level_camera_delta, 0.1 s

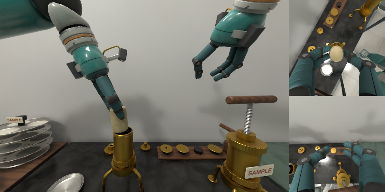R 192 -26 296, 0 72 69, 100 -1 2, 35, tips 0 -26 145, 12 25 147, -12 25 147. L -66 68 232, 37 91 17, 43 -1 -91, 29, tips 0 23 145, 12 -23 146, -12 -24 146. Camera 291, 0 14 99, 100 0 0

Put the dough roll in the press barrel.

R500500500500500500499t500500500i500500500m500500500 L504515502500500499485t500497499i500503499m500503499
